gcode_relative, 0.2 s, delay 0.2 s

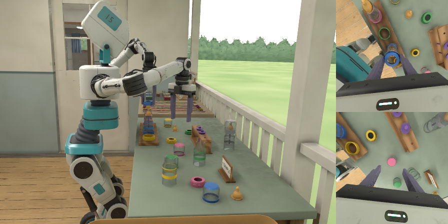R 412 -366 188, 0 1 -100, 63 -77 -1, 80. L 310 -57 211, 0 0 -100, 88 -48 0, 56. Base. Camera 24 -1574 493, 25 94 -21, 97 -25 2

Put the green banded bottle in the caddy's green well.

T1 G91 G1 X15.1 Y-45.4 Z-7.4 A-0.1 B0.2 C-2.4 S79.8
T2 G91 G1 X0.0 Y0.0 Z0.0 A0.0 B0.0 C0.0 S46.6
